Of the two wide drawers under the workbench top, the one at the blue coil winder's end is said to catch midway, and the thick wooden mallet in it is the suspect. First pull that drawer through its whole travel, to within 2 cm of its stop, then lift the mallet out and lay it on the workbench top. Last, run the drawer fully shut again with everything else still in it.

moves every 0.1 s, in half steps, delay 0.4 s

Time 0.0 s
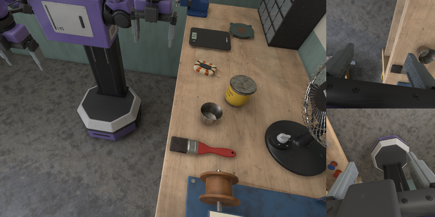C555 R399608364500600500401500515094e340565422 L500588374500600500599500485094e452541443

hold
R490502503 L497506492499500496500
R473504504 L494516477497502490500
R445506510 L486532453493504480500
R414510514 L479548429492506471491
R391512519 L472560409490508463500
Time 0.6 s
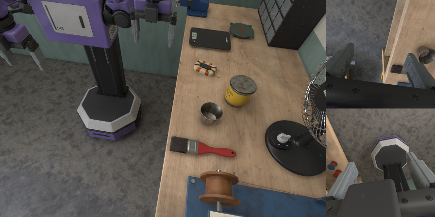C555 R399608364500600500401500515094e340565422 L500588374500600500599500485094e452541443

R377514521 L469568399489508457500e444532456
R401512517 L475556417489506464500e475516476
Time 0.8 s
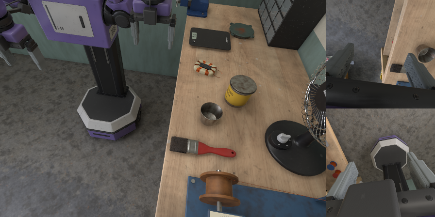C555 R397609365500600500401500515094e338565422 L499590372503600499599496484094e451542442

R442508512 L485534452492504479500e520494500
R482502506 Le553478519
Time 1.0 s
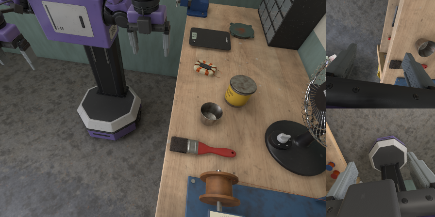C555 R390610366500600500401500515094e332564423 L497594365512599496598488483085e448543440

Le570472526
R497498502 L501504494498500497496e568478520
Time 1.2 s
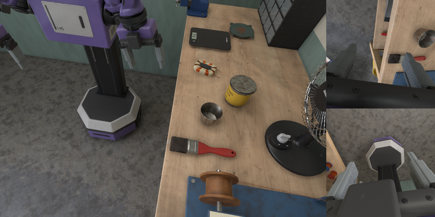C555 R379611368500600500401500515094e322564426 L495600356525597493595474481085e443546435

R456506507 L490524465496504483500e527498493
R412512514 L479548436491506470497
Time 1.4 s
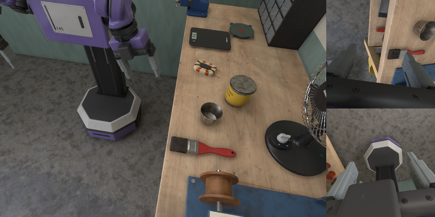C555 R374612368501600500401501515094e316564429 L493603352531595491593468481085e443546434

R380516517 L475568420488508459500
R376516520 L478570425489508457500e429542442
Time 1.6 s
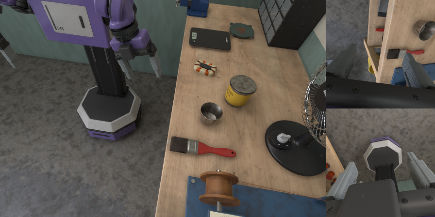C555 R374611369500600500401500515094e316564429 L494603353531595491593468481085e448544436

R414510514 L487552450492506469500e473524463
R458504510 Le524500485
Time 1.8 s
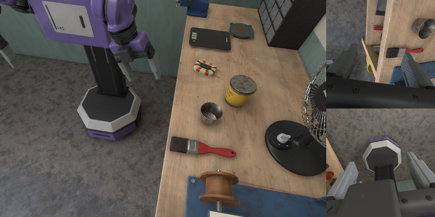C555 R371612369500600500401500515094e315564429 L493605350535593489591463481078e453543437

L504508495e560484501
Le572482505
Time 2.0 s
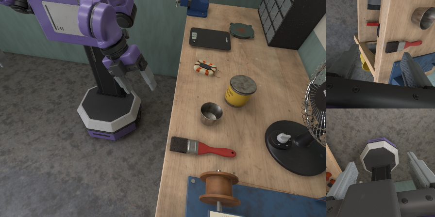C555 R360613371500600500401500515094e307566433 L491611342546587485585452480078e448546432

R487502502 L501510494497502495497e556490496
R449508507 L496536481493504480500e503510480
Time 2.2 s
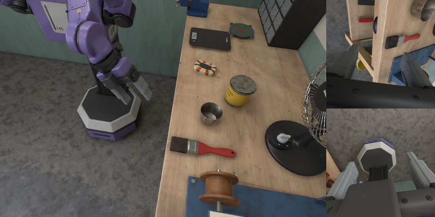C555 R352615372501600500401501515094e301567438 L489616338554582483580443480078e444549428

R420510513 L496564471490506465497e447530464
R419510514 L497582472489508457500e417546453
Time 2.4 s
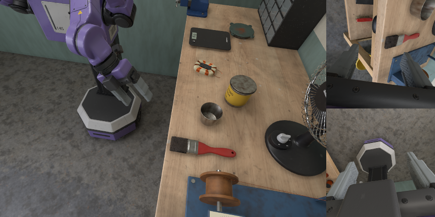C555 R352614373500600500401500515094e300567438 L490616338555582482579443480078e448548428

R438506510 L503588483488508452497e419550455
R470504507 L512592496486510453500e433554457
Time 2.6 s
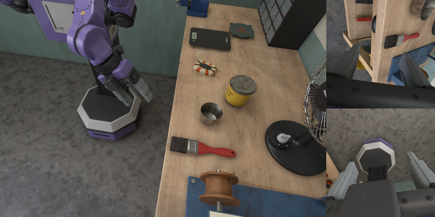C555 R351614373500600500401500515094e300567438 L490617338556581481578441480075e454546428

L516584506488508459500e457548460
L512556506493506476500e501524470
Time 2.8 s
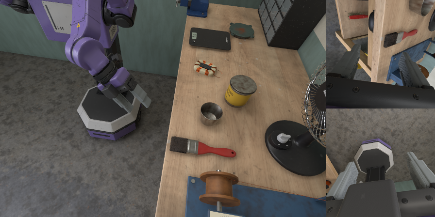C555 R344615374500600500401500515094e296568441 L490623335564574478571432481072e452548425

Le542500480
Le571486486
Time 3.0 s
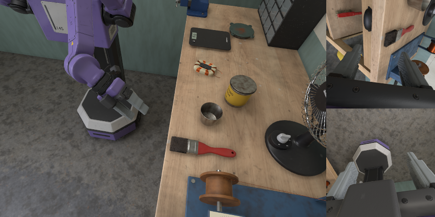C555 R338616375501600500401501515094e293569444 L490631333573563474560422482069e444552421

Le580486487
L503504500499500498497e573494485
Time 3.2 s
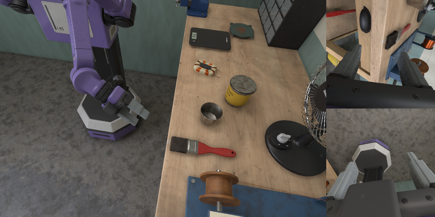C555 R338616375500600500401500515094e292570445 L491637334578555470552416483069e440557417

L509532506496502483500e522518472
L515564514492506469497e463550458
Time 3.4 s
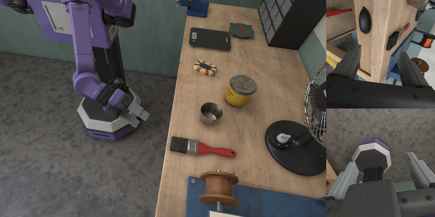C555 R338616375500600500401500515094e292570445 L492640334580551469548414483069e442558415

L517590520490508458500e422580445
L515596521487510455497e433598437
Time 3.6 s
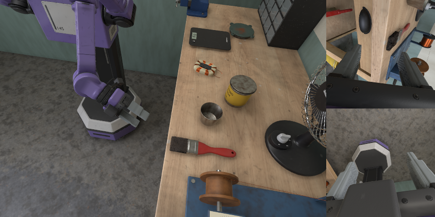C555 R338616375500600500401500515094e292570445 L492640334580551469548414483069e449556414

L516596523487508455500e460610430
L516596523487510455500e480622431
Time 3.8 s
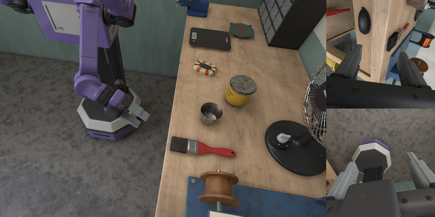C555 R338616375500600500401500515094e292570445 L493642335582546468544411484065e454557413

L519596523487508455500e491634435
R500500500 L516596523487510455496e487650448
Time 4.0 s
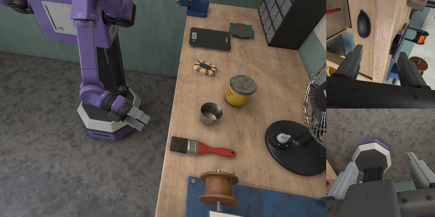C555 R338616375500600500401500515094e292570445 L494651336587534464531406486061e447563408

L518594519487508455500e497658458
L523588515487510455500e502664472
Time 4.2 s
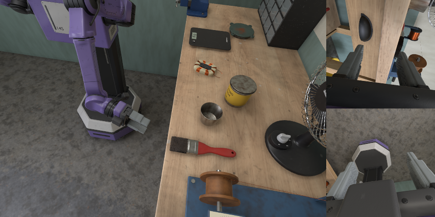C555 R338616375500600500401500515094e292570445 L496659338590520461517402489062e443572402

L538574505487508455500e514658485
L553556494488508459500
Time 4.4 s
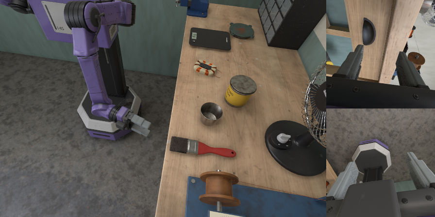C555 R338616375500600500401500515094e292570445 L497667340591506458504400493057e442583396

L556536485491506467500
L549520482494506477500
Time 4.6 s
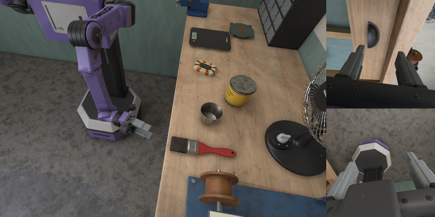C555 R338616375500600500401500515094e292570445 L499675342589492456490401497058e441597392

L530508486498504487500
hold
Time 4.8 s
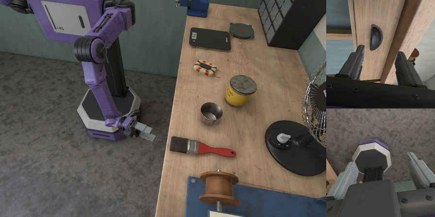C555 R338616375500600500401500515094e292570445 L502682342586478454476403501058e442611390

hold
hold
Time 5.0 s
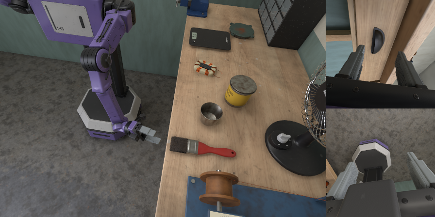C555 R338616375500600500401500515094e292570445 L507685341583468453466406505058e444622390

L503496493503506500469
L508494484504512499500
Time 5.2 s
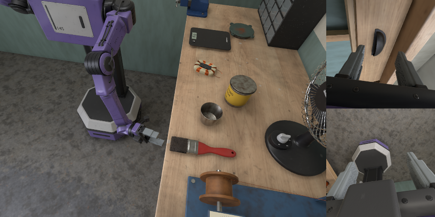C555 R338616375500600500401500515094e292570445 L510686339581465453463407506058e446627391

L515490472507522500500
L522486462512530499500
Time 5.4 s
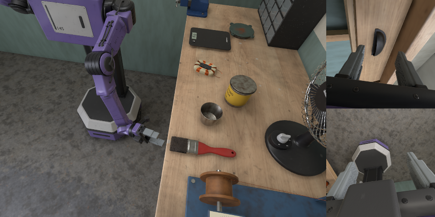C555 R338616375500600500401500515094e292570445 L510686339581465453463407506058e447627391

L525484453513536498500e517480493
L529482447515536497500e526480491
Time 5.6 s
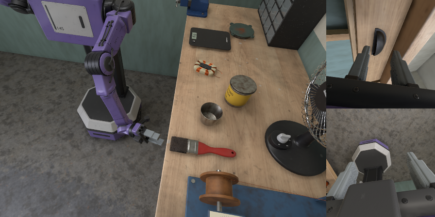C555 R338616375500600500401500515094e292570445 L510685339580465451463407505027e447627391

L535480446512528499500e530488491
L539480448
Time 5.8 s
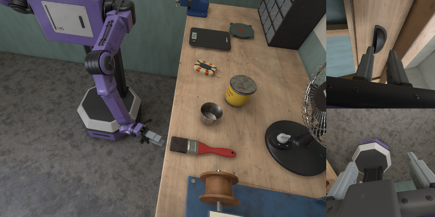C555 R338616375500600500401500515094e292570445 L511685336576466445463407506027e447626390

L537482456
L530486466
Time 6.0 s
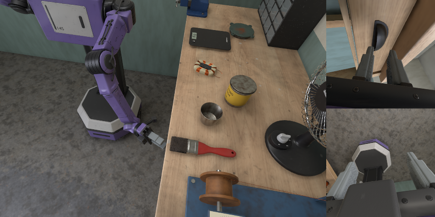C555 R338616375500600500401500515094e292570445 L513683332569468435463407506027e448625390

L518492480
L509498491
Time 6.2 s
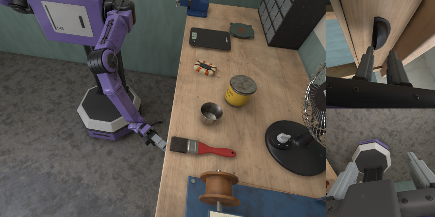C555 R338616375500600500401500515094e292570445 L517681327563470429463407506027e451623389

hold
hold
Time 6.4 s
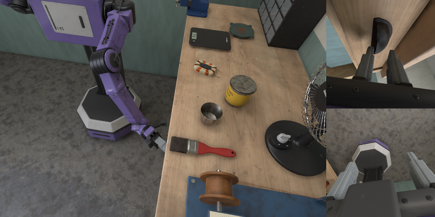C555 R338616375500600500401500515094e292570445 L520680323563470428463407506027e453623389

hold
L503500498500500500473
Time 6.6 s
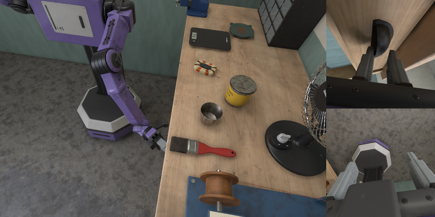C555 R338616375500600500401500515094e292570445 L521679322563470428463407506027e454623388

hold
hold
hold
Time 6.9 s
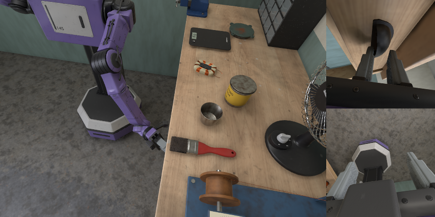C555 R338616375500600500401500515094e292570445 L521679321563470428463407506027e455623388

hold
hold
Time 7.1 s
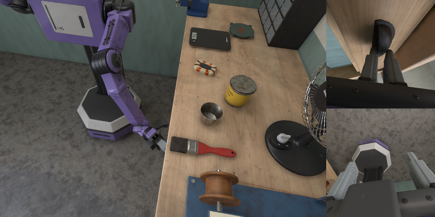C555 R338616375500600500401500515094e292570445 L521680321563470428463407506016e455623389

L488492501
L476490505
L460490506
L441490510
L410494515e457482506
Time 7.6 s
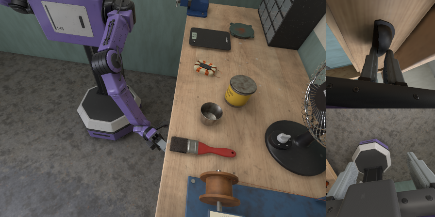C555 R338616375500600500401500515094e292570445 L522680321563470428463407506016e455624389

L384496519e445482510
L367496521e442478512
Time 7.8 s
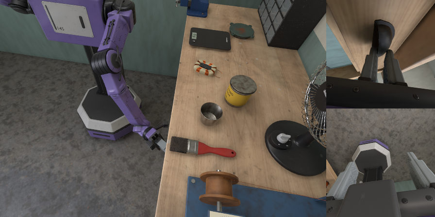C555 R338616375500600500401500515094e292570445 L521680322563471428463407506016e454623389

L365498521e451480510
L365498521e464476508
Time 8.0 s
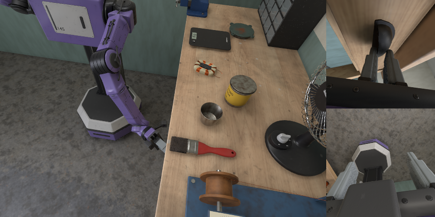C555 R339616374500600500401499515094e292570445 L519680322563471428464407505016e452622389

L363498522e485474503
L360498521e491484501
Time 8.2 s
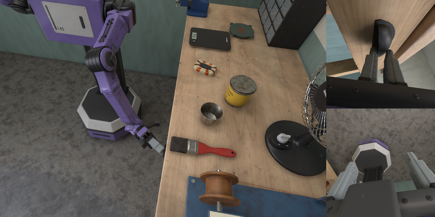C555 R338616375500600500401500515094e292570445 L509680323563471428464407505016e448620389

L359498522e490492503
L360498521e479498508
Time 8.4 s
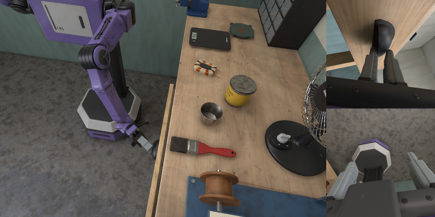C555 R338616375500600500401500515094e292570445 L498680325563471428464407506016e443618390

R498498504 L359498522e477506509
L359498522e466510514
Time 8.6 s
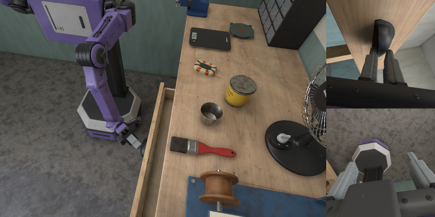C555 R338616375500600500401500515094e292570445 L486680327563471429463407506016e440616391

L360498524e455516520
L363498522e458522520
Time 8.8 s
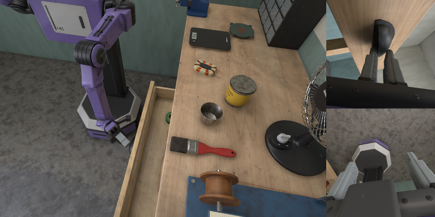C555 R338616375500600500401500515094e292570445 L474680329563470429463407506016e440615391

L370498521e464522521
L392498518e470522519
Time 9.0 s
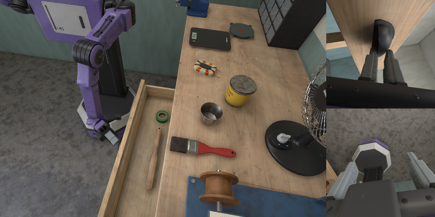C555 R338616375500600500401500515094e292569445 L463680330564470429463407506016e438616392

L417498515e471518518
L441498510
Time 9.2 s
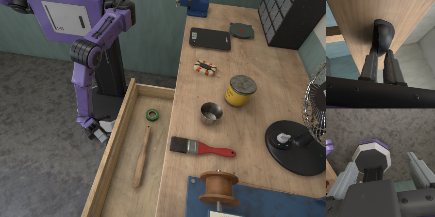C555 R338616375500600500401500515094e292570445 L451680332564470429463407506016e434617393

L457498509
L473498507
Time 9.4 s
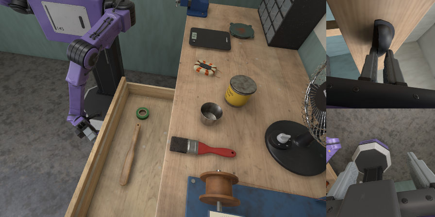C555 R338616375500600500401500515094e292570445 L439680334564470429463407506016e431619395

L486498505
hold
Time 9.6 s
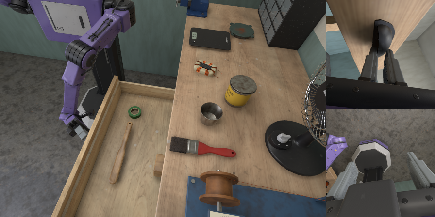C555 R338616375500600500401500515094e292570445 L431680335563470429463407506016e428622397

hold
hold
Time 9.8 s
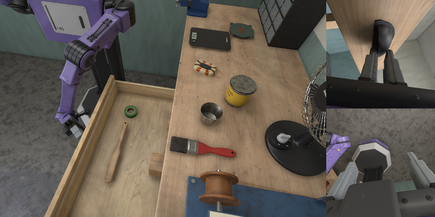C555 R338616375500600500401500515094e292570445 L427680336563470429463407506016e426623398

L497498502500502500511
L498498501
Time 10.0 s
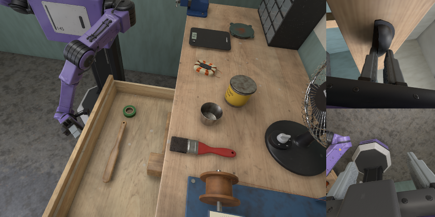C555 R338616375500600500401500515094e292570445 L426680336563471429463407506016e426623399

L496498501
L491500501
L477504499502508499500
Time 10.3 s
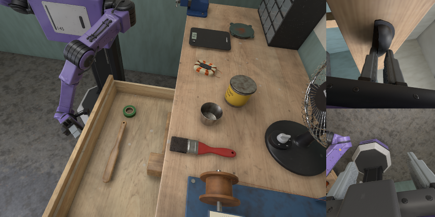C555 R338616375500600500401500515094e292570445 L426680336563471428463407506016e426623399

L469508495506512498504e511510495
L462494485517514500500
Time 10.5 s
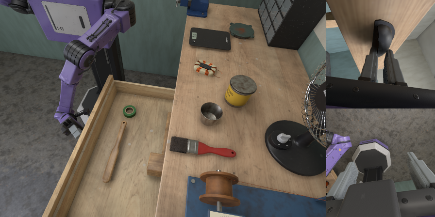C555 R338616375500600500401500515094e292570445 L426680336563471428463407506016e426623398

L462474478528512502507
L470442475538506502500
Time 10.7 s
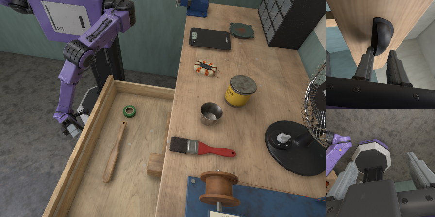C555 R338616375500600500401500515094e292570445 L425680336563471428463407506027e426623399

L480422475544498503506e546396472
L489408474546494502500e557390476
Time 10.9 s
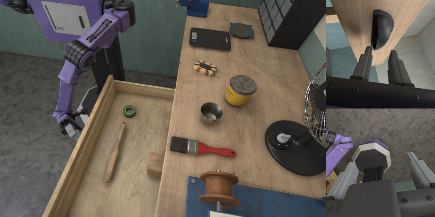C555 R337616375500600500401500515094e292570445 L422680336560472425463407505031e426624399

L493404473547492503506e563400482
L494404475547492503500e562408490
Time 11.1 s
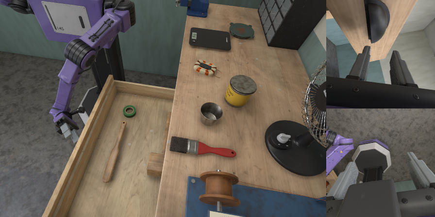C555 R338616375500600500401500515094e292570445 L419678334557479421464407498038e428621397

L495406476547490503507e558424495
L501412477548490502500e556442496
